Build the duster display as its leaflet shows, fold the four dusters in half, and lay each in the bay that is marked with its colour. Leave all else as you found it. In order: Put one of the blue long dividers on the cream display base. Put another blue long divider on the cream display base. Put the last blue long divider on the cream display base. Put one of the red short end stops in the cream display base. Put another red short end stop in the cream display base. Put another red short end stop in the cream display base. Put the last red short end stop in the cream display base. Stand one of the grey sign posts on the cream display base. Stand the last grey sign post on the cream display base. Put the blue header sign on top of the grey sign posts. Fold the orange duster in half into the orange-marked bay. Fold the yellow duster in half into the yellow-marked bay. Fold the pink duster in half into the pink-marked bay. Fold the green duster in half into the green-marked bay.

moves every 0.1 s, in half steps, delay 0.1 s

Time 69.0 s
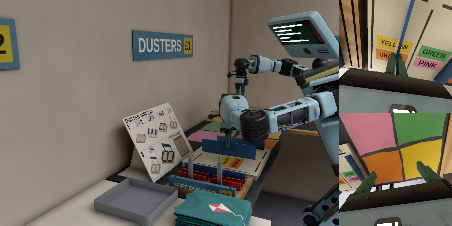C513 R606579706500600499546500589110e682531716 L567614585500600500547500588005e570570511

L534506563e491510563
L524518546
L513526526
L507524511
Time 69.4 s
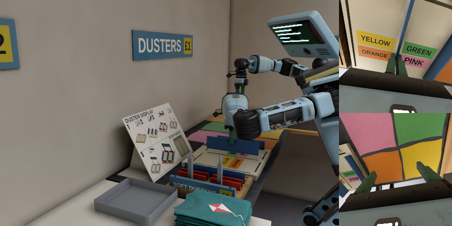C513 R606579706500600499546500589110e682531716 L573617597500600500547500588005e569573521

L502518502
hold
hold
hold
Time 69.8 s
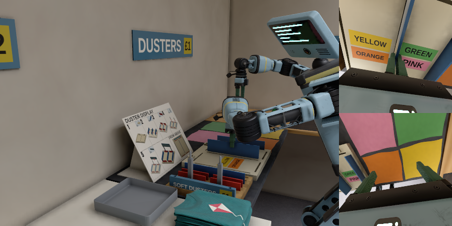C513 R606579706500600499546500589110e682531716 L574620598500600500547500588005e569574521

L498502500
L498506500
L498508500
L496510499
L498512500
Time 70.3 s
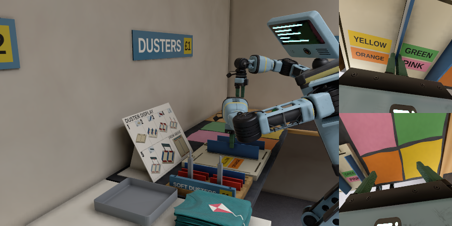C513 R606579706500600499546500589110e682531716 L573621598500600500547500588005e570575521

L500514500
L500514500
L500512500
L500512500
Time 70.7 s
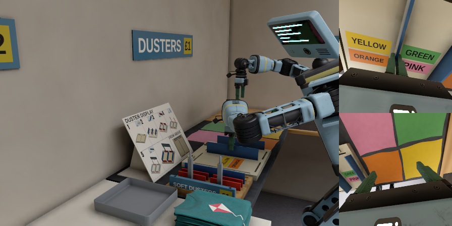C513 R606579706500600499546500589110e682531716 L573624598500600500547500588005e570576521

L500512500
L500510500
L500506500
hold
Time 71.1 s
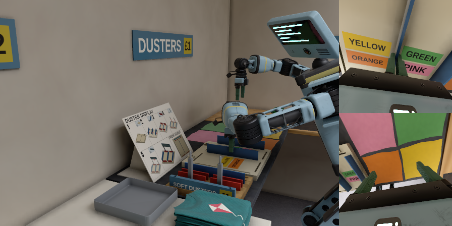C513 R607579706500600499546500589110e682531716 L573626598500600500547500588005e570577521

hold
L500504500
L500502500500500500515
hold
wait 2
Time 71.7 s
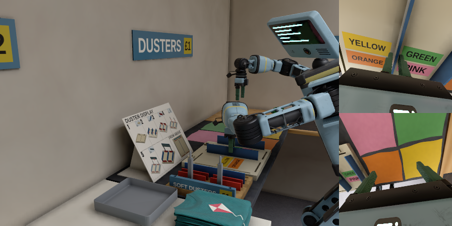C513 R606579706500600499546500589110e682531716 L573626598500600500547500588020e570577521

hold
hold
L500498500
L500492500
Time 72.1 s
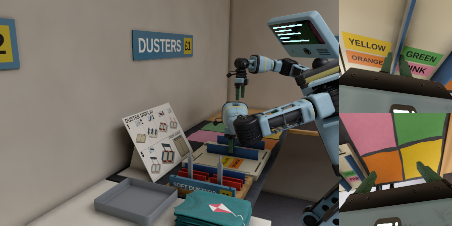C513 R606579706500600499546500589110e682531716 L573626598500600500547500588020e570577521

L500484500
L500472500
L498460498
L492452483
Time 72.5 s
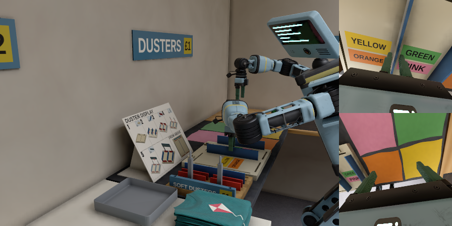C513 R606579706500600499546500589110e682531716 L573622598500600500547500588020e570575521

L483452465
L472470444
L462490424e511480425
L459500416e516482417
